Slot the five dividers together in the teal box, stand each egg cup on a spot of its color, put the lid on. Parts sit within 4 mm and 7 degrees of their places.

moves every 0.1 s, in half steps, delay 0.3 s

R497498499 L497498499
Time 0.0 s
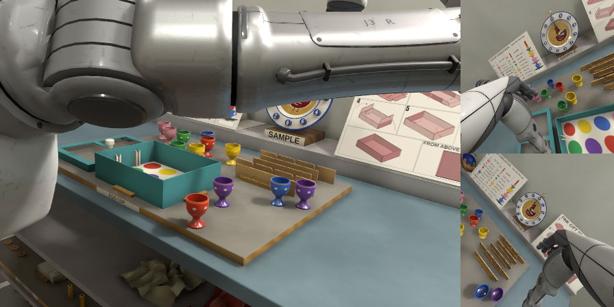C517 R552508441500600500536500593104t509490633i525612635m507613635r489613631e571494344 L453523479500600500464500407104t509510633i525388635m506387635r489387631e357488474

hold
Rr500489501
Rr499455493
Ri501500500r499437468
Rr500448443
Rr500477450
Rr501496474
Rr501500492
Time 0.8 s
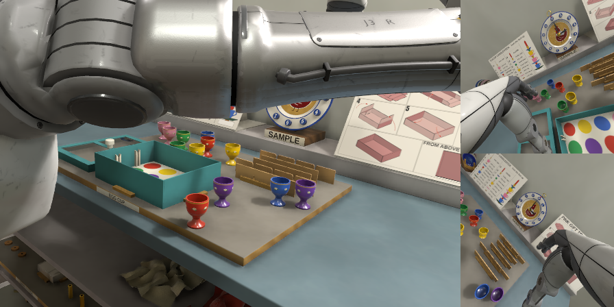C517 R552508441500600500536500593104t509490633i525612635m507613635r488566622e571494344 L453523479500600500464500407104t509510633i525388635m506387635r489387631e357488474

Rt500502501i500499500r501500498
R496500500t501506501i500496501m500496500 L494500501
R493506503t501509501i500493500m500493500 L489502505500504500500
R490512507500502500500t502510500i500491500m500490500 L481504511500508500500
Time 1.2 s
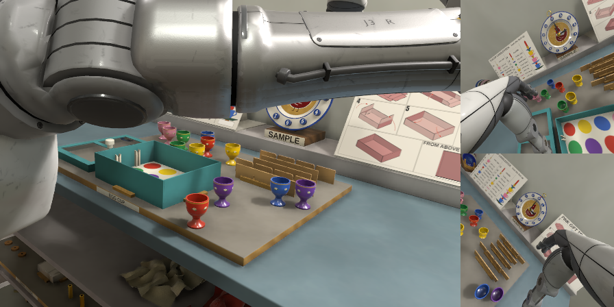C517 R552508441500600500536500593104t509490633i526612635m507613635r488543572e571494344 L453523479500600500464500407104t509510633i525388635m506387635r489387631e357488474

R487518510500504500500i500490500m500490500 L474504515500510500500
R484524514500506500500i500490500m500489500 L467506520499512498500
R482530517500506500500t500502499i500490500m500489500 L463508524501514497500
R481536520501506497500t501505500i500490500m500489500 L456512529500516500500
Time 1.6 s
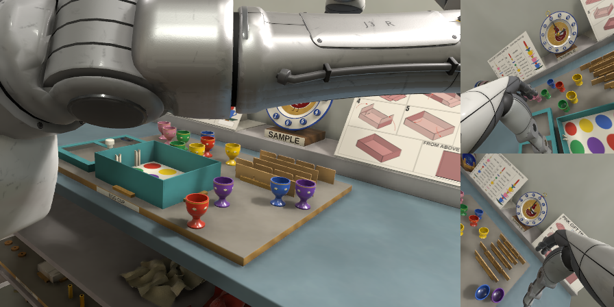C517 R551510442499600500537500593089t510499635i526604636m506606635r489543571e571495345 L451524481499600500461500408104t509510633i525388635m506387635r489387631e354488474

R478542524501506497500t501509500i500489500m500489500 L454514533500518500500
R478544524500508500500t502510500i500489500m500489500 L452514534500518500500
R476546524500508500500t502511500i500489500m500489500 L450512535500520500500
R476544524500508500500t502511500i500489500m500490500 L448512535500520500500
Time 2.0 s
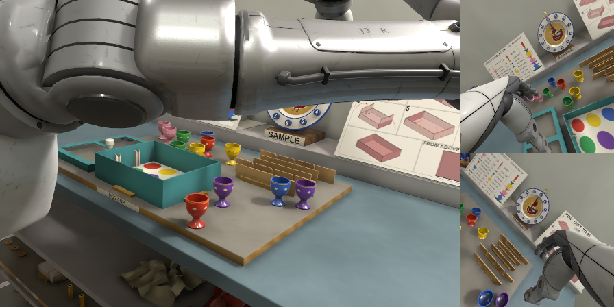C517 R548517446500600500541500591071t511504634i526591636m506591635r489543571e570498349 L444526486500600500452500412104t509510633i525388635m506387635r489387631e343491472

R477544526500508500500t502510500i500489500m500490500 L448512535500518500500
R479544525502508499500t502510500i500489500m500489500 L450514535500518500500e450502477
R478546524502508499500t502510500i500494500m500495500 L452514534499520498500
R476546524500508500500t502510501i500495500m500495500 L452512534501520497500
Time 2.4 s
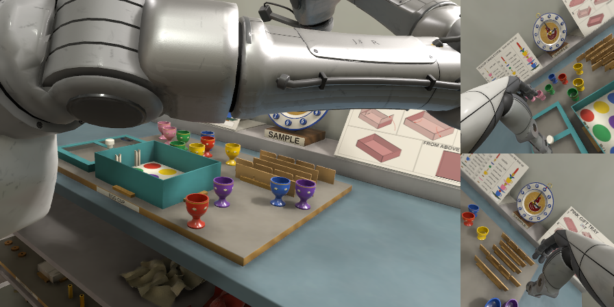C517 R543527451500600500546501589043t513517634i526577636m506577635r489543571e570503355 L434529494500600500439500421104t509510633i525388635m506387635r489387631e330494468

R477544526500506500500t502510501m500496500 L450512535502518499500
R479544525500506500500t500502499i499496499m500496499 L450514535500518500500
R478546524500508500500t500501500i500499500m500499500 L452514534500520500500
R478546524502508499500t500502500 L452512534500520500500
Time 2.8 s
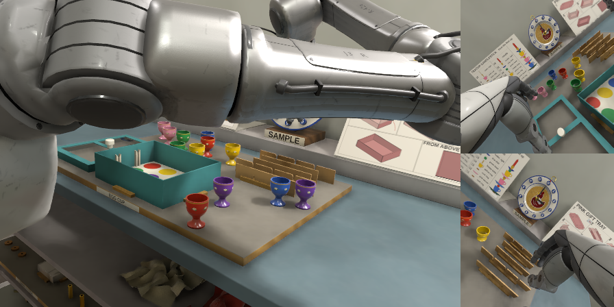C517 R539537457500600500552500586021t515530634i526566636m506568636r489543571e568508362 L423532502500600500428500431104t509510633i525388635m506387635r489387631e319494463

R478544524502508499500 L452514534500518500500
R480544523500508500500e481534535 L452512534500518500500
R480544523500508500500e480536534 L452512534500520500500
R483542521500506500500 L455510530500518500500
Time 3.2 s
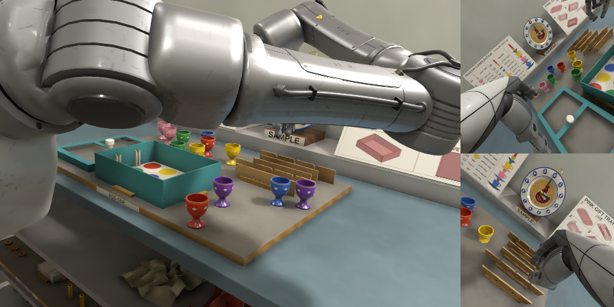C517 R534547463500600500556500583014t516534635i526564636m506565635r489543571e565514368 L413535510500600500419500442104t509510633i525388635m506387635r489387631e312495458

R487540515502504499500 L460510528500516500500
R493534508 L466508522501514502500
R495528503500502500500 L475506516501510502500
R497520499 L483504510500508500500
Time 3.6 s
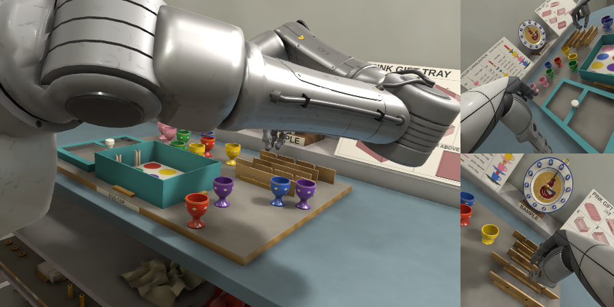C517 R530557468500600499561501580012t516536635i526564636m506565636r489543571e562520375 L403538517500600499411500454104t509510633i525388635m506387635r489387631e308495456

R499512498 L488502508500506500500
R501506497 L493500503
R501502497 L496498500
R499500498
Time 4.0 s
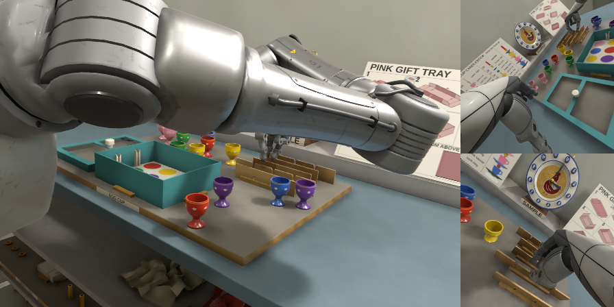C517 R529564470500600499562501579012t516536635i526564636m506565636r489543571e560523376 L397540522500600499408500462104t509510633i525388635m506387635r489387631e307496455

L499498498
hold
hold
hold
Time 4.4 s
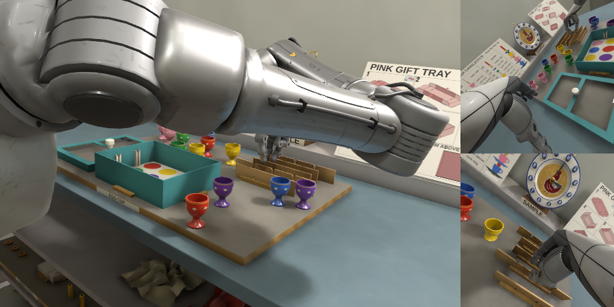C517 R529565470500600500562500579012t516536635i526564636m506565636r489543571e560524376 L395541522500600500407500463104t509510633i525388635m506387635r489387631e307496455

R501498497
hold
R502498495 L502496495
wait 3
R501512497 L499498498
R501524497501502497500
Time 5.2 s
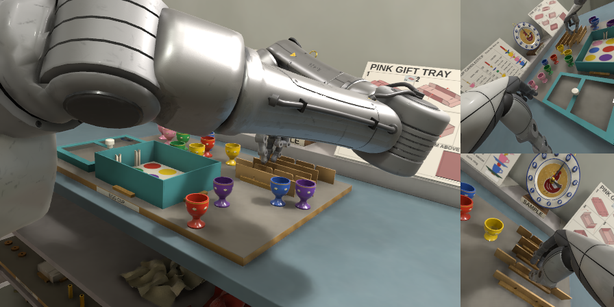C517 R529565470500600500562500579012t516536635i526564636m506565636r489543571e561524376 L396540522500600500407500463104t509510633i525388635m506387635r489387631e307496455

R501528497
R499524498500500500500t500503500i500497500m500498500
R499516498t501506500i500494500m500495500
R499508498i500493500m500495500
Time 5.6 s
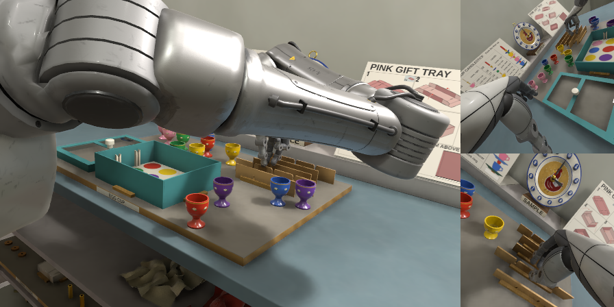C517 R529567470500600500562500579012t516536635i526564636m506565636r489543571e560525375 L396540522500600500407500463104t509510633i525388635m506387635r489387631e307496455

Rt501506500i500493500m500494500
Rt501505500m500494500
Rt500502499m500499499
R501500497t501508497i498494498m500498498r500500499
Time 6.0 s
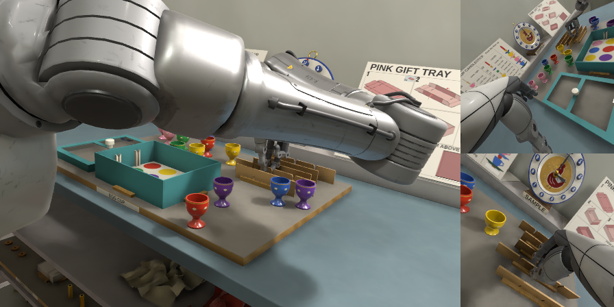C517 R529572470501600500562500578003t517541635i526559636m506561636r489543571e560527375 L396540522500600500407500463104t509510633i525388635m506387635r489387631e307496455

Rt502514494i497492496m500496496r500500497
Rt502518494i497490496m500494497r500500497
Rt502516494r500500497
R499496498t501515494r500500497
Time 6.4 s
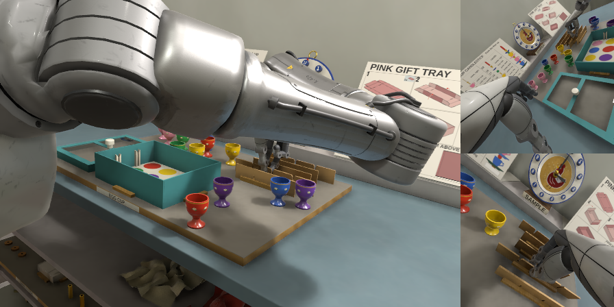C517 R529572470501600500562500578000t517542635i526557637m506558635r489543571e560527375 L396540522500600500407500463104t509510633i525388635m506387635r489387631e307496455

R499482498t501515494r500500497
R499464498t501515494r500500497
R499440498t501515494r500501497e502480508
R496422497t501515494r500501497e499472516
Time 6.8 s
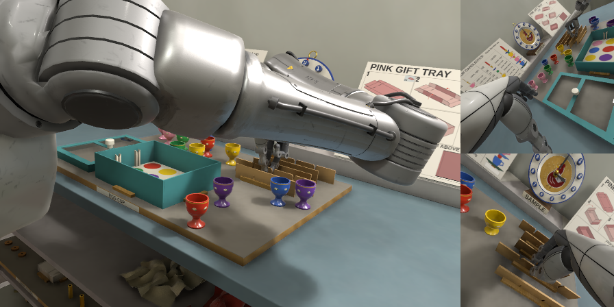C517 R529572470501600500562500578000t517544634i526558636m507558635r489543567e560527375 L396540522500600500407500463104t509510633i525388635m506387635r489387631e307496455

R480416496t501515494r500501497
R458420495501498497500t501515495r500501498
R428448492t501515495
R402480489500498496500t501515494r500502499
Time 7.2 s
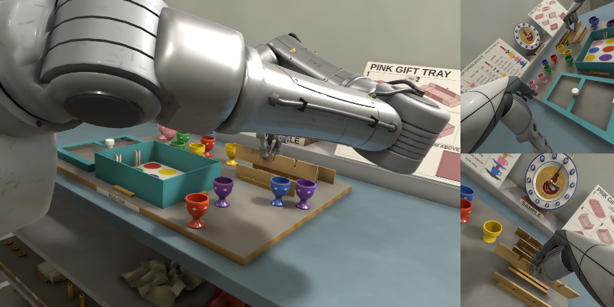C517 R529561470500600500562500578000t517543634i526557636m507558635r489544563e561522377 L396540522500600500407500463104t509510633i525388635m506387635r489387631e307496455

R388498488500496496500t501515494e463478566
R387500489502496495500t501515494e460454570
R388498488t501515494e455438570 Le506498504
R390498487501496497500t501515495e447430571
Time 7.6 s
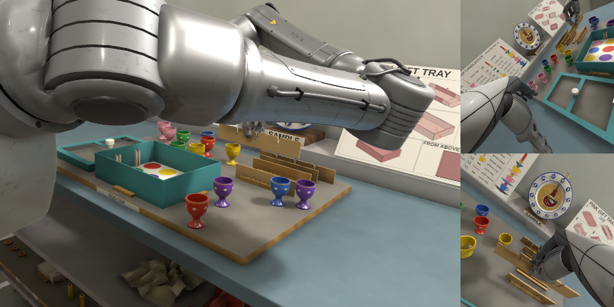C517 R514549468503600501561498579000t517543634i526557636m507558635r489545561e557517385 L396540522500600500407500463104t509510633i525388635m506387635r489387631e307496455

R392498487500496496500t501515495e436432572
R392498487500496496500t501515495e426432572
R397498488t501515494e421428566
R413504488501498497500t501515494e424434554
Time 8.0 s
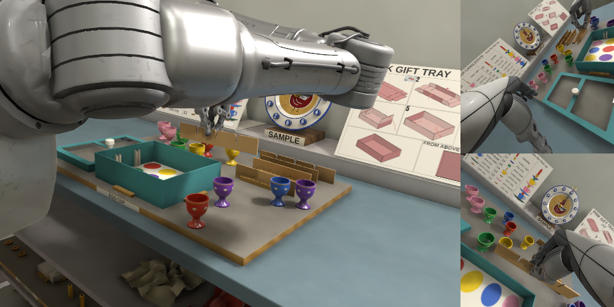C517 R490550466506600502559494581000t517543634i526557636m507558635r489547560e547504400 L396540522500600500407500463104t509510633i525388635m506387635r489387631e307496455

R446510492t501515494e445462534
R476518496t501515494
R494514496t501515495
Rt501515495
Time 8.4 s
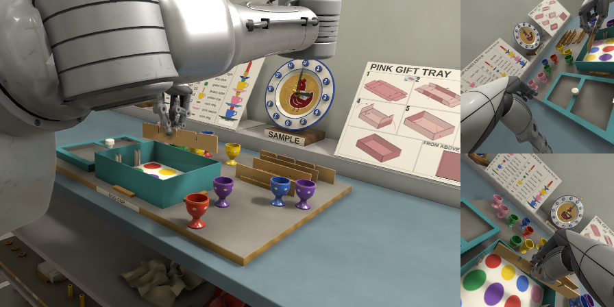C517 R468550464510599503557492582000t517543634i526557636m507558635r489547560e531489415 L395541522500600499407500463104t509510633i525388635m506387635r489387631e307496455

R499500498t501515495
Rt501515494
R501498497t501515494
Rt501515494
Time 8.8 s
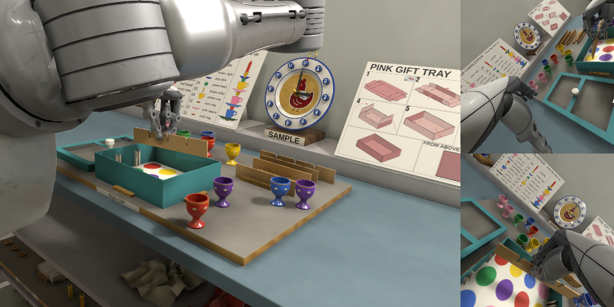C517 R465553464510599503557492582000t517543634i526557636m507558635r489547560e527488417 L396540522500600500407500463104t509510633i525388635m506387635r489387631e307496455

Rt501515495
Rt501515495
R501500497500502500500t501515495
R501502497500508500500t501515494e487494506
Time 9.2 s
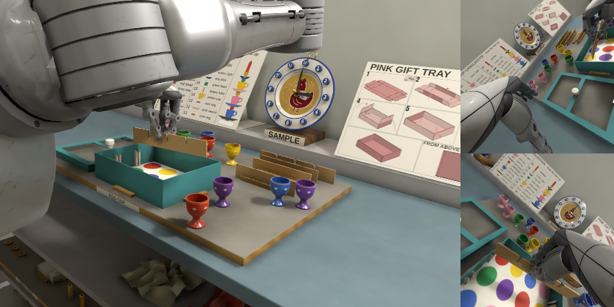C517 R465553464510599503557492582000t517543634i526557636m507558635r489547560e527489417 L395540522500600500407500463104t509510633i525388635m506387635r489387631e307496455

R502504499500512500500t501515494e482486508
R502502499500512500500t501515494
R502506499500508500500t501515495e490498507
R502512499499504498500t501515495e492502506
